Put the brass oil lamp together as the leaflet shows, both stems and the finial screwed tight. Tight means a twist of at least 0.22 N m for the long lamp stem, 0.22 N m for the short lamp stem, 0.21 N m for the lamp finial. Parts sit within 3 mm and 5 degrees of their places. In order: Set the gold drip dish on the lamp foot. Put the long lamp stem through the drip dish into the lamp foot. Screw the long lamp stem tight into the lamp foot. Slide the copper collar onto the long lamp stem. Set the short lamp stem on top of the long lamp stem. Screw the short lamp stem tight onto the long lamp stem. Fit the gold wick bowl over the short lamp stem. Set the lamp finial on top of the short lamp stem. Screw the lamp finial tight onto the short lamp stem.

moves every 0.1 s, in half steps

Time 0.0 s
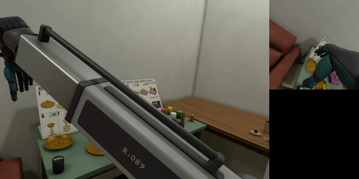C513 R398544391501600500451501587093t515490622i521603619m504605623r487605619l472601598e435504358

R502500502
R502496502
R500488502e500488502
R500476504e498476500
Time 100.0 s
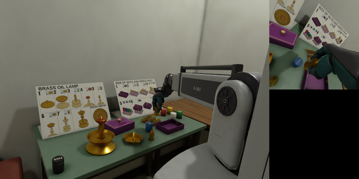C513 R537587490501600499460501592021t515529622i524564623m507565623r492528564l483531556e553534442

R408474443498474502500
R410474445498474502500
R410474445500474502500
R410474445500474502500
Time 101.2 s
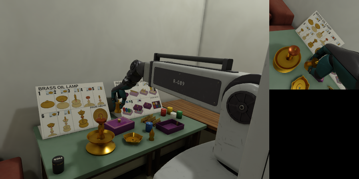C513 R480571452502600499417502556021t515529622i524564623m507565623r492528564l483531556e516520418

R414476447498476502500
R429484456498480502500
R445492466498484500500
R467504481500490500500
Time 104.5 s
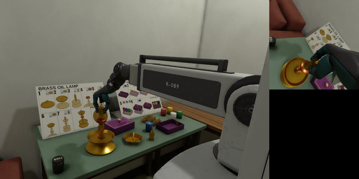C513 R463575441503600502409502542021t515529622i524564623m507565623r492528564l483531556e503523412

R502502502494504506500
R502502502496528504500
R502500502498558502500
R500500502498582500500i499495499
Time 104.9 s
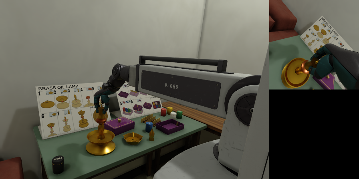C513 R463576441501600498425502566020t514529622i524564623m507565623r492528564l483531556e503524408

R500500502500596500500m499491496
R500500502502602500500
R500500504502602500500
R500500504502602500500
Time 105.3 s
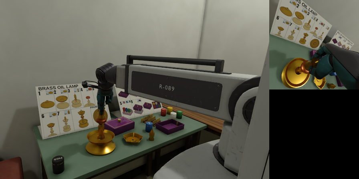C513 R463576441500600498488502599020t514529622i524565623m506565623r492528564l483531556e491524399

R500500504502602498500
R500500504500602498500
R500498504500604498500
R500498504500604498500
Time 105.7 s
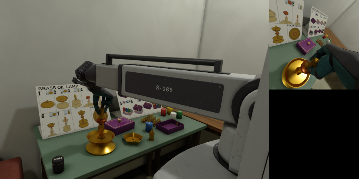C513 R463576442499600499551501586020t514529622i524565623m506565623r492528564l483531556e472524401

R500500504500602498500
R502498504502602502500t504513496
R502500504504600504500t503510497i499496499m500493498
R502500502504584506500t501503499i500499500m500498499r500500499
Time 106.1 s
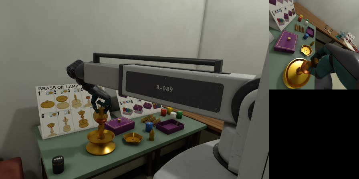C513 R464576442497600503598502521021t514529622i524565623m506565623r492528564l483531556e458524413

R502500502502562506500t499500500i500501500m500501500r500499500l500499500
R502500504500524502500t500499500r499500500l499500500
R500500504498486498500t500499500i500501500m500501500r500501500l500501500
R498500502494444494500i500501500r500501500l500501500
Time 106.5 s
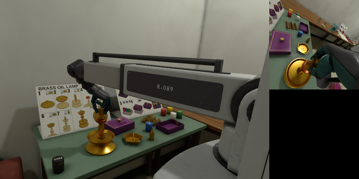C513 R463576442497600503599503514024t514528622i524566623m506568623r492529565l482531556e457524418

R498500502494412490500t500497500i500503500m500503500l501500500
R500500502496396492500t501494500i500506500m500506500r500500503l500499504
R502500500500394498500t501495500r500499506l500500508
R504500500500394500500m500503500r499501509l500499508
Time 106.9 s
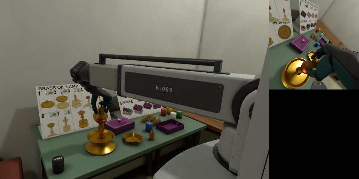C513 R463576442500600499564501577035t514523622i524572623m506573623r492528569l483531561e465524405

R502500500500394502500l500501506
R502500500502394502500l500502505
R504500500502394502500r500501503l500502504
R504500502500394502500r500501503
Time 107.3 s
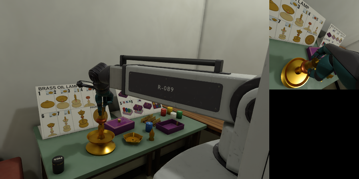C513 R463576441501600499491502600036t515522622i524572623m506574623r491530576l482532567e485524398

R502500502500394502500l500500502
R502498502500394504500r500501501l500500502
R502498502500394504500r500501501
R502500504500394504500l500500502
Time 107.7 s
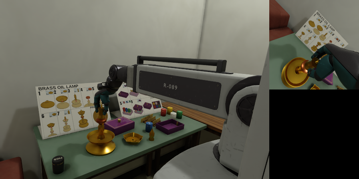C513 R463576441502600499423502564036t515522622i524572623m506574623r491531578l482532569e500524405

R502500504498394502500
R502498504498392502500
R500498504498394502500
R500500502502394504500
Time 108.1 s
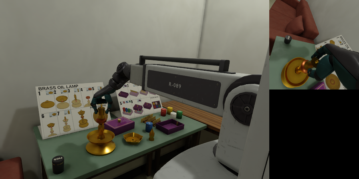C513 R464576441501600501400501492036t515522622i524572623m506574623r491532578l482532570e504524424

R502500502506392506500
R502498502504392504500
R500498502500394498500
R500500504498394494500
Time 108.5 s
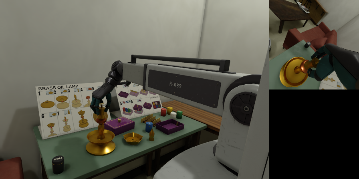C513 R464576441498600504435501424036t515522622i524572623m506574623r491532578l482532570e495524440

R500500504498398494500t500501500i500498500m501498500
R500498502502414496500t500505500i500494500m501494500
R500498500504436500500t500508500i500491500m500491500
R502498500504464500500t500511500i500490499m500489499
